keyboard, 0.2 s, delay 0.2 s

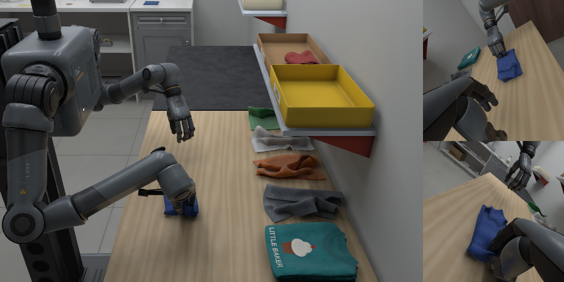R -89 761 877, 2 100 7, 10 -7 99, 1, tips 17 43 120, 25 60 124, 6 61 124, -13 57 121. L -120 690 1202, 0 100 0, -50 0 87, 46, tips 17 -15 124, 26 -78 125, 6 -78 125, -15 -79 121. Base. Camera 782, 0 51 86, 100 0 0

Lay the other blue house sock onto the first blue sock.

R> r13 w4 k1 q2 x1 thumb 0 1 -1 index 0 -1 -1 middle 0 -1 -1 L> d2 r1 w5 e1
